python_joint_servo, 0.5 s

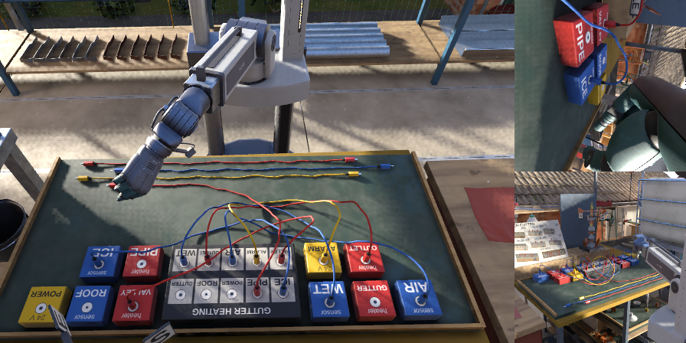R joints 20 98 37 -35 -48 -26, 631 -333 133, -6 -80 -60, 100 -5 -4, 7, tips 15 29 122, 15 66 123, 7 36 87, -8 31 78, -18 32 70. Torso joints 575. Base. Camera 1187 -31 849, -64 3 -77, 6 100 0
arm.servo_j([0.355, 1.716, 0.037, -0.617, -0.836, -0.451])
arm.gripper.move(0.007)
arm.move_thumb(0.015, 0.029, 0.122)
arm.move_index(0.015, 0.066, 0.123)
arm.move_middle(0.007, 0.036, 0.087)
arm.move_ring(-0.008, 0.031, 0.078)
arm.move_little(-0.018, 0.032, 0.070)
torso.move(0.575)
base.move(0.000, 0.000, 0.000)

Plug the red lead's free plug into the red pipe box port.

arm.servo_j([0.353, 1.715, 0.038, -0.618, -0.836, -0.449])
arm.move_index(0.015, 0.067, 0.123)
arm.move_middle(0.006, 0.036, 0.086)
arm.move_ring(-0.008, 0.031, 0.077)
arm.move_little(-0.018, 0.032, 0.071)
base.move(-0.097, -0.058, -0.002)
